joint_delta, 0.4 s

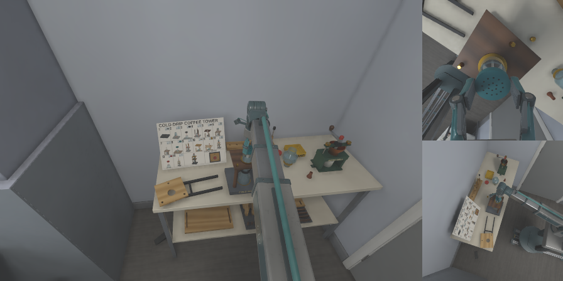R joints 9 98 112 114 0 -98 -49, 720 -112 282, 0 0 -100, 64 -77 0, 56. Torso joints 701. Camera 40 160 921, 76 -9 -64, -11 -99 0

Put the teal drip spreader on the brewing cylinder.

R500496500500501504500490
